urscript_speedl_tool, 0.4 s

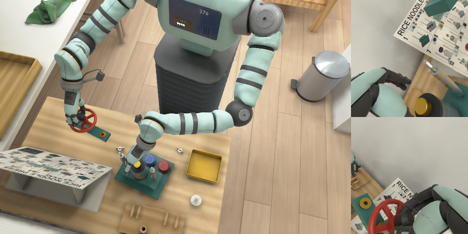R -302 789 396, 0 100 0, -25 0 -97, 20, tips 14 20 104, 21 52 105, 6 53 105. L -130 946 294, 1 100 0, 64 0 77, 79, tips 13 6 105, 20 -87 105, 5 -85 105. Base. Camera 1164, 1 89 45, 100 -1 0

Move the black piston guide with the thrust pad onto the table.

speedl(in_tool([0.000, 0.000, 0.000, 0.00, 0.00, 0.00]), a=5) # right
rq_move(239) # right
set_thumb([0.000, 0.000, 0.000]) # right
set_index([0.000, 0.000, 0.000]) # right
set_middle([0.000, 0.000, 0.000]) # right
speedl(in_tool([-0.001, -0.004, 0.034, 0.00, 0.00, 0.00]), a=5) # left
rq_move(31) # left
set_thumb([0.000, -0.012, 0.000]) # left
set_index([0.002, 0.010, 0.001]) # left
set_middle([0.000, 0.013, -0.001]) # left
set_base([0.000, 0.000, 0.000])
